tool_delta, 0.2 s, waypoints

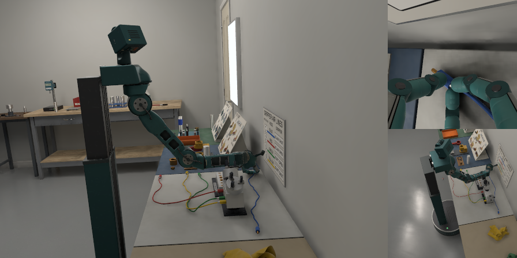R 303 628 1772, 39 76 52, -35 65 -68, 8, tips 0 -17 152, 6 4 148, -10 6 150. Base. Camera 646, -1 20 98, 100 6 0

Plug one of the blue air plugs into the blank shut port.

R499475429499500499492t500500500i487493491m510494494 B500500500
